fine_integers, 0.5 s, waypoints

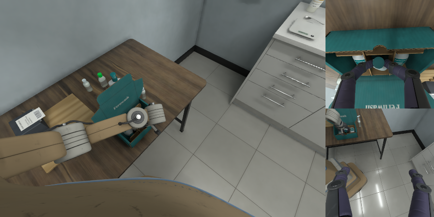R 271 -391 413, 52 44 -73, 69 -72 6, 126, tips 0 -74 146, 0 74 147. L 398 196 64, 24 44 -87, -88 48 0, 17, tips 0 15 145, 0 -18 146. Base. Head 12 57. Camera 82 11 731, 53 11 -84, 20 -98 0
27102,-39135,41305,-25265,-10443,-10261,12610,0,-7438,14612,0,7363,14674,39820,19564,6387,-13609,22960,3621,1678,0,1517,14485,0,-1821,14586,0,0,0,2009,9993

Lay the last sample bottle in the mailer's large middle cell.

27104,-39139,41308,-25260,-10439,-10257,12610,0,-7436,14613,0,7360,14675,39795,19548,5890,-13598,22978,3576,2389,0,1927,14492,0,-2114,14604,0,4,2,2001,9993
